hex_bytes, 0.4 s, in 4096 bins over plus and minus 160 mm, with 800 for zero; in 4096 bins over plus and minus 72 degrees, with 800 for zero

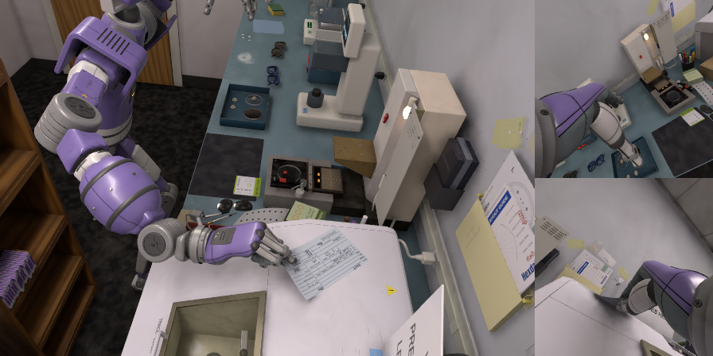R 82 573 389, 86 47 -18, 46 -88 -10, 0, tips 14 38 125, 17 51 125, 6 44 70, -10 41 62. L -69 424 1063, 0 100 0, -100 0 7, 96, tips 15 12 123, 21 -106 124, 4 -106 125, -13 -107 122. Camera 869, 6 70 72, 100 -8 0

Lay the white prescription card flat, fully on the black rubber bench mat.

7F997472C7EC802804FF88008008008008008008008007F48008008007FC81C67480A802801000800800800800800800800800800800800800
